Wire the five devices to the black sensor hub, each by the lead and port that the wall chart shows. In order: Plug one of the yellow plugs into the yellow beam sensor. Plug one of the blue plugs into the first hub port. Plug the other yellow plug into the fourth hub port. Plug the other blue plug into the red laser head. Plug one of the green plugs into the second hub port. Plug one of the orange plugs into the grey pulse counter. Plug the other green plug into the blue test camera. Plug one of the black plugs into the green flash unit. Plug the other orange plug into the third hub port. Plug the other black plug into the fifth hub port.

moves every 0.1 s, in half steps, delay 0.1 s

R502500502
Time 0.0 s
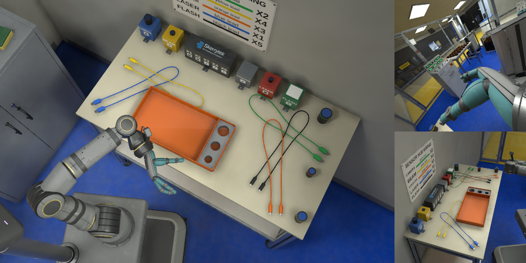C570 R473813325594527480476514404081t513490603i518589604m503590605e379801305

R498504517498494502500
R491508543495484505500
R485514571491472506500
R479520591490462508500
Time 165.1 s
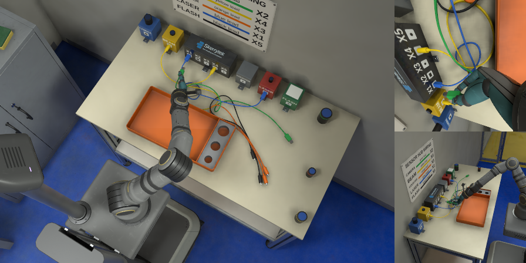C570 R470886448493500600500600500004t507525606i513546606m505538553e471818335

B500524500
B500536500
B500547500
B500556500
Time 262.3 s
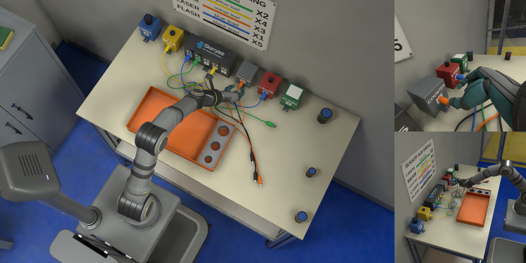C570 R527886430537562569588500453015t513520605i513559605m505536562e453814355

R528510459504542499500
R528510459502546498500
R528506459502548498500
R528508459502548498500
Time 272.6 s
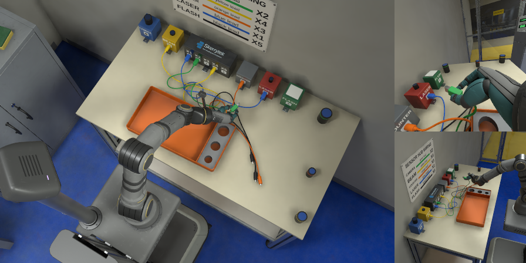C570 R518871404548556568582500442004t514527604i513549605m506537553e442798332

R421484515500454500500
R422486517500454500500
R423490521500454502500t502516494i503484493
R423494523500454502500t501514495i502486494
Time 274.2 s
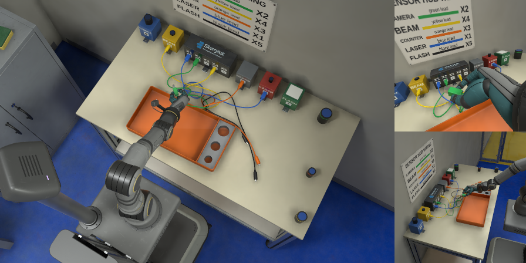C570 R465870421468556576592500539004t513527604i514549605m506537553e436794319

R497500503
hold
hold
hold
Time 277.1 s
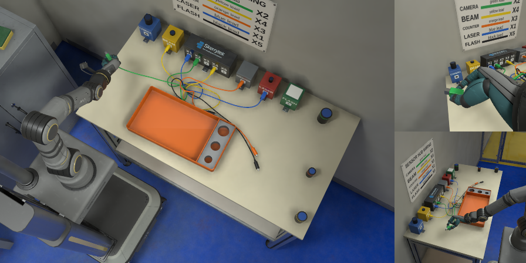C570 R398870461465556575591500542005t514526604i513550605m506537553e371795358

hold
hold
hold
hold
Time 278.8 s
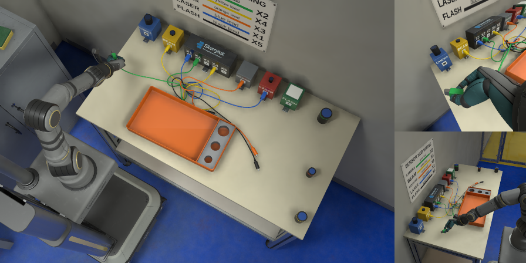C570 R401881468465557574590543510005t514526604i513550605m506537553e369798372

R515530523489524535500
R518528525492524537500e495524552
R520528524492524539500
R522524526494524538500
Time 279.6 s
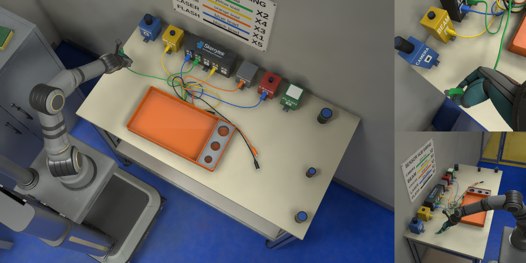C570 R407889476462549578564575484005t513527604i513550605m506537553e369805387

R530512526503522540500i501491497
R532510526505520540500
R532510526505520540500
R532510526507520539500
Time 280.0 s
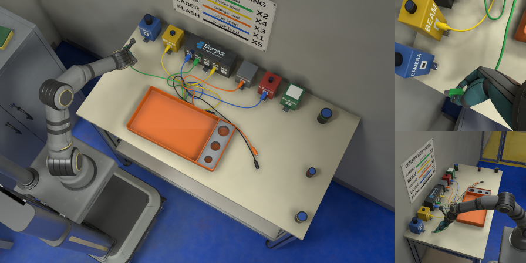C570 R411891481462540583542588477005t513526605i514550605m506537553e375810393

R530510526509520541500
R530512526511520541500
R530512526512520538500
R528512527511516530500
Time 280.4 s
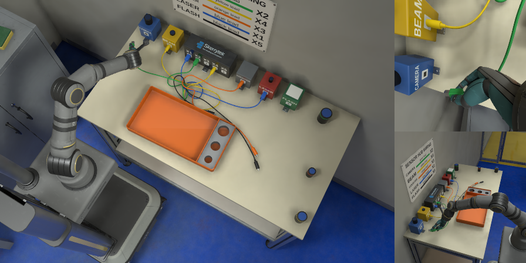C570 R416893486464527589517596477005t513526605i513550605m506537553e382816397

R526512525509512523500t501510497i502489497
R524514527507506513500t500509497i501491497
R525516529
R525518529
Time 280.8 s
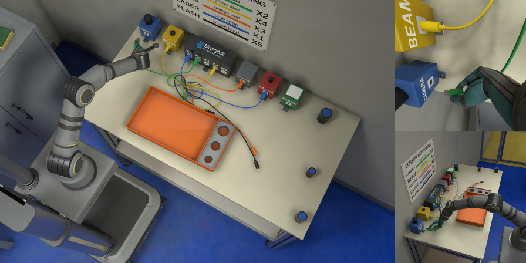C570 R422895492468517593500598482005t513526604i513549606m506537553e389824401

R522516528t501509498
R516512519
hold
hold
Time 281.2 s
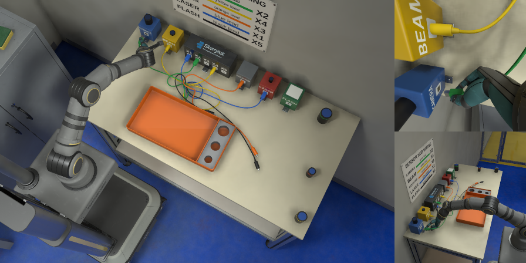C570 R425898496468517593499598482005t512526605i513549605m506537553e391829403

hold
hold
hold
hold
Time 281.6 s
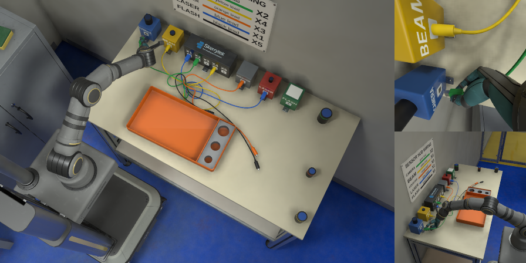C570 R425898496468516593499598482005t512526605i513549605m506537553e391829403

hold
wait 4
R500498502501512504500t502510497i502491497
R500500502502522508500t502511497i502490497
R499500504504530509500
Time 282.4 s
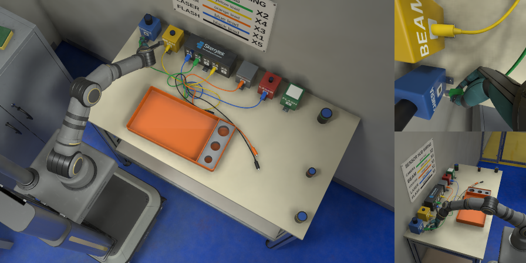C570 R425898496469516594499598483005t513526605i513549605m506537553e391829403

R499500504505532511500
R499500506505532511500
R499500504503530512500i501489496
R499500504502522508500
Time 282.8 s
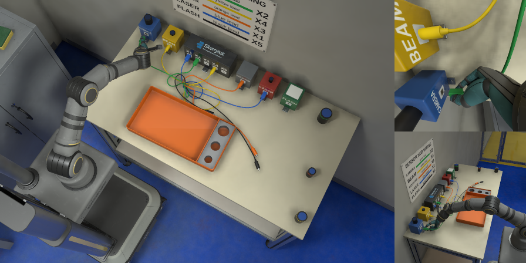C570 R425898497486513598490598486004t513527605i514550606m506537553e389826403

hold
hold
hold
hold
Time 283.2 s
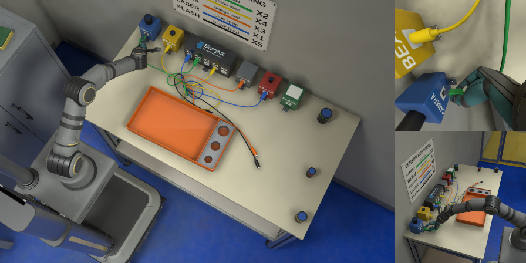C570 R425898498495512599485598488004t513526605i513549605m506537553e388825402

hold
hold
hold
hold
R500498500
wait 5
R501500504
R504500507
R506500511
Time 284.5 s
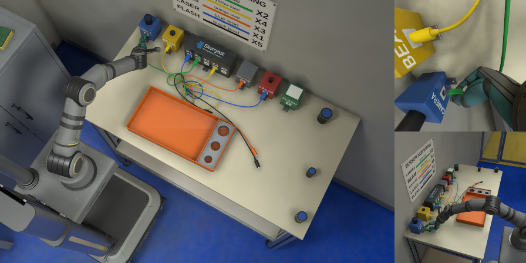C570 R425898498494512599485598488004t513526605i513549605m506537553e388825402

R507498513
R506498509e495510507
Rt501511497i502488496
Rt502514496i503486495
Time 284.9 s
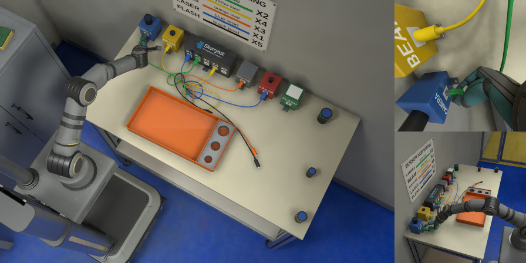C570 R426898500494512599485598488004t512527605i513549605m506537553e388827403

Rt502516495i503484494
Rt503517494i503482493
Rt503519493i503480491
Rt503521492i502478490
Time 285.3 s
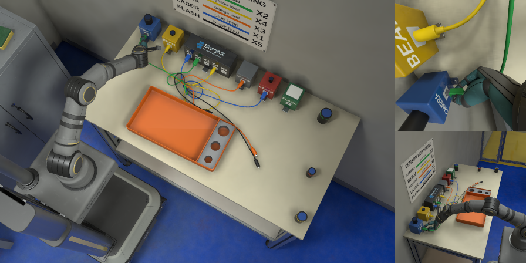C570 R426898500494512599485598488003t512528604i515549606m506537553e387827404

hold
hold
R506498509t505529486i505470483
R511496512t506531484i506468480
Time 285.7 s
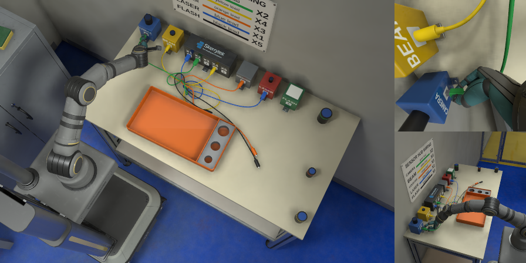C570 R426898500494512599485598488003t512528604i514549606m506537553e387827404

R511496512t506532484i506466480
hold
R506498507t507531484i507467480
hold
Rt508531484
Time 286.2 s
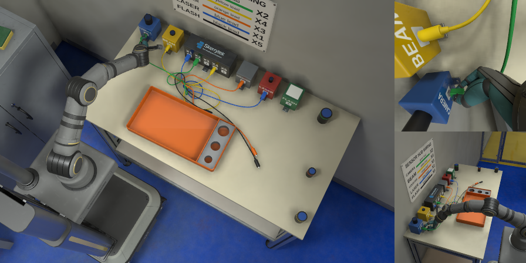C570 R427898501494512599485598487002t511529604i513550606m506537553e388828404

hold
hold
R508496508
R511496512
R514496515
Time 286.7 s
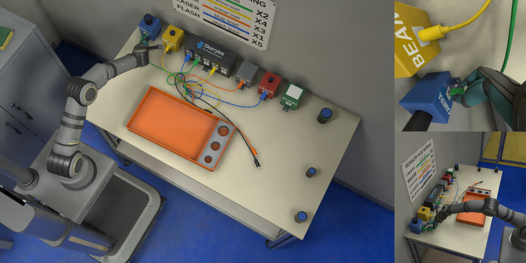C570 R427898501494512599485598487002t511529604i513550606m506537553e388829404

R514496517
hold
R508496510
hold
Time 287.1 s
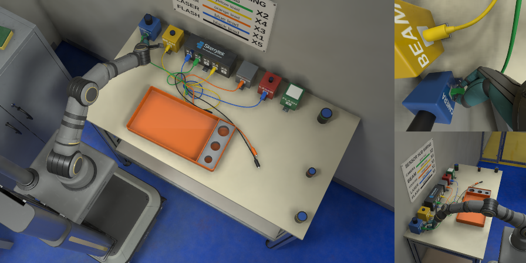C570 R428898502494512599485598487002t511530604i513550606m506537553e388830405

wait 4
R500498502t510533482i509463476
R495498495t510534481i509462475
R495500495t510534480
Rt507527487i507470484
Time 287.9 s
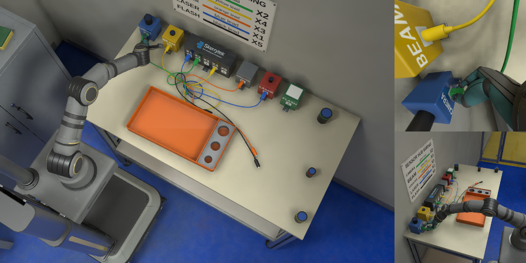C570 R428898502495512599485598488002t512529604i513550606m506537553e388829404

Rt502510497i502489496
R499498496t499500500i500501500
Rt499499500i500502500
Ri499502500
Rt499498499i499502499
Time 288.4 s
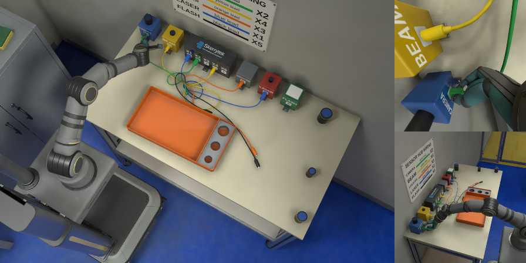C570 R428898502495512599485598488005t512527604i513552606m506537553e388829404

Rt499495499i499505499m500500502
Rt500492500i500508499m500498504
Rt501495501i500505500m500499507
Rm499500508
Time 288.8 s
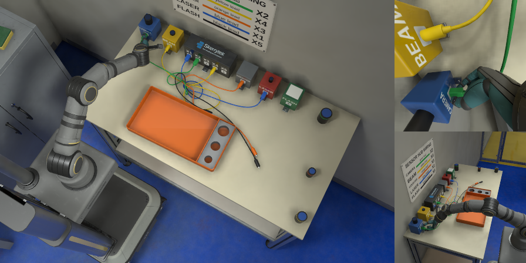C570 R428898501495512599485598488012t511523604i512557605m506537554e388828404

R501498496m499501509
R508494480i500499500m499502507
R514484462m500502506
R514462450
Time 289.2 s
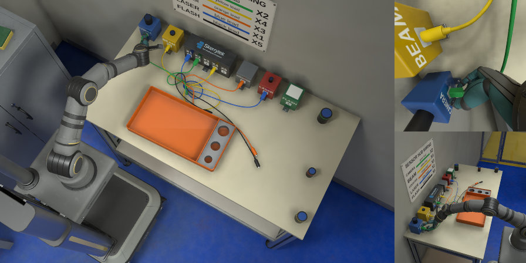C570 R428897501495512599485598488015t512520605i513559605m505536564e388828404

R507440449m500500501
R501430457m500500498
R496436464m500500497
R497456478m500500497
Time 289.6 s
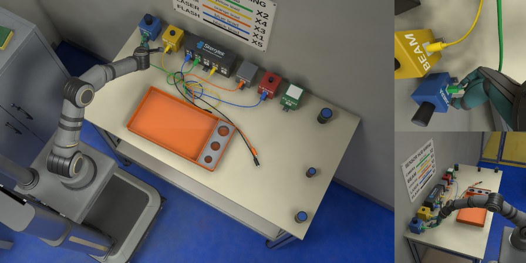C570 R429888492495511599485598488016t512520605i513559605m505537565e386817397

hold
Rm500499499
R502498500m500499499
hold
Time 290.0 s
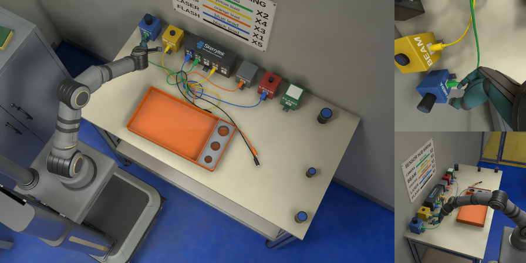C570 R429884490495512599485598488015t512520605i513558605m505537563e386816396

hold
B500498500
B500490500
B501478500
B501466500
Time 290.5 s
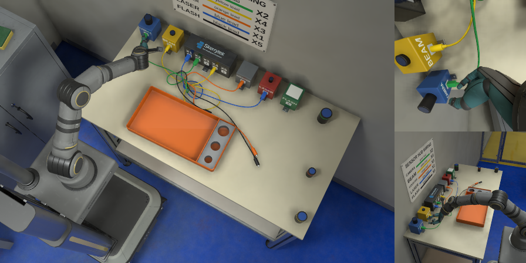C570 R431884489495512599485598488015t512520605i513558605m505537563e389816394

B501456500
B502447500
B502441500
B502436500
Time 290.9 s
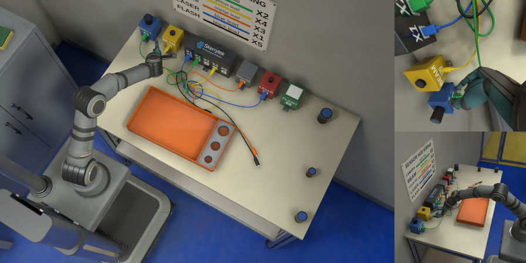C570 R446884481495512599485598488015t512520605i513558605m505537563e403816386

B502433500
B502433500
B502435500
B502439500
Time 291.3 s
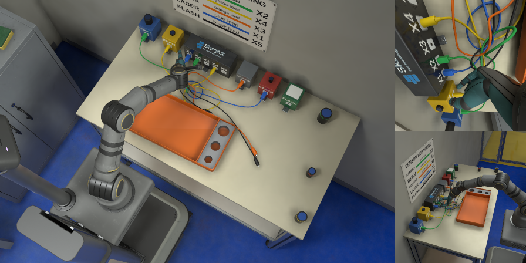C570 R474884466495512599485598488015t512520605i513558605m505537563e433816370

B502445500
B501454500
B501464500
B501474499
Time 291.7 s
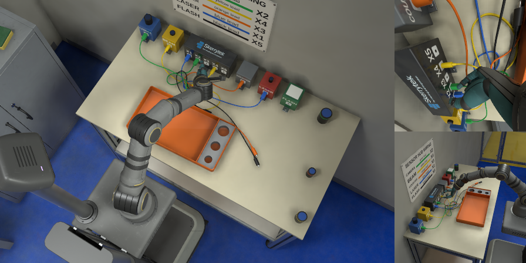C570 R494884455495512599485598488015t512520605i513558605m505537563e451816360

B501486500
hold
hold
hold
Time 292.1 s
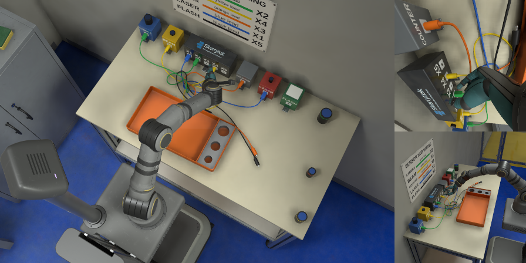C570 R498884453495512599485598488015t512520605i513558605m505537563e454816359

hold
hold
hold
R508502480499504494500
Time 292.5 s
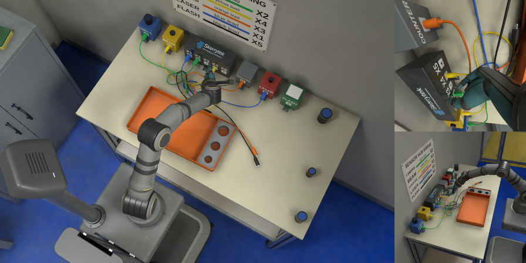C570 R498884453495512599485598488015t512520605i513558605m505537563e454816359

R516504460497510488500
R521506446496518480500
R522506444492524473500
R523506446489528470500
